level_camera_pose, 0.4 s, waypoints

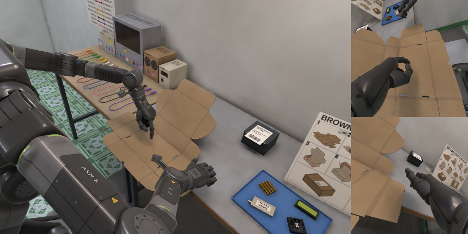R 111 709 531, 12 96 27, 77 -26 58, 0, tips 64 96 80, 23 80 105, 5 84 111, -13 78 105, -32 69 92. L -116 687 786, -27 96 -10, -89 -21 42, 0, tips 33 -78 95, 29 -110 121, 5 -41 64, -10 -38 59, -22 -38 55. Base. Camera 1555, 3 61 79, 100 -6 0
R528677383512596527577474558000t500500500i500500500m500500500r500500500l500500500 L471672446473596490411479542000t500500500i500500500m500500500r500500500l500500500 B500500500

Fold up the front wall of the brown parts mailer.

R527677385512596526577474558000r500500501 L470672448473596489411479541000 B487489500
